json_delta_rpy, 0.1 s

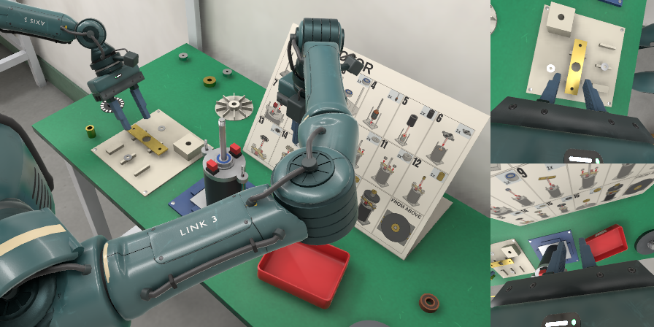R 556 -171 981, -1 0 -100, 2 -100 0, 26. L 444 231 849, 2 -52 -86, -100 -3 0, 44. Base. Camera 39 -546 1587, 48 49 -73, 72 -70 0

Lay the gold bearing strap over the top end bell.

{"left": {"position": {"x": -1.4, "y": 0.4, "z": -8.2}, "rotation": {"roll": 0.0, "pitch": 0.0, "yaw": 0.4}}}
